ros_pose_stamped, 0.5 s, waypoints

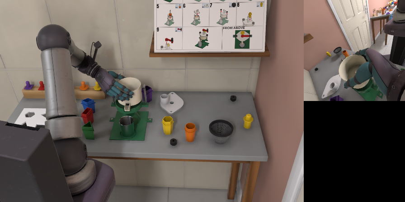R 542 -2 188, 42 -70 -57, -85 -52 0, 96, tips 15 -11 123, 20 108 123, 4 104 126, -13 102 122, -27 98 105. Base. Camera -479 -457 952, 75 26 -61, 29 -96 -5
pose: {position: {x: 0.5418, y: -0.0021, z: 0.1880}, orientation: {x: 0.773, y: -0.434, z: 0.403, w: 0.229}}
gripper: {position: 0.0960}
thumb: {thumb_x: 0.0154, thumb_y: -0.0109, thumb_z: 0.1232}
index: {index_x: 0.0203, index_y: 0.1075, index_z: 0.1234}
middle: {middle_x: 0.0037, middle_y: 0.1045, middle_z: 0.1256}
ring: {ring_x: -0.0126, ring_y: 0.1020, ring_z: 0.1218}
little: {little_x: -0.0272, little_y: 0.0984, little_z: 0.1054}
base: {forward: 0.0000, left: 0.0000, turn_left: 0.000}

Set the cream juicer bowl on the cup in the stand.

pose: {position: {x: 0.5387, y: 0.0022, z: 0.1781}, orientation: {x: 0.775, y: -0.433, z: 0.399, w: 0.230}}
gripper: {position: 0.0866}
thumb: {thumb_x: 0.0144, thumb_y: 0.0171, thumb_z: 0.1272}
index: {index_x: 0.0193, index_y: 0.0846, index_z: 0.1284}
middle: {middle_x: 0.0053, middle_y: 0.0927, middle_z: 0.1264}
ring: {ring_x: -0.0113, ring_y: 0.0963, ring_z: 0.1227}
little: {little_x: -0.0275, little_y: 0.0997, little_z: 0.1042}
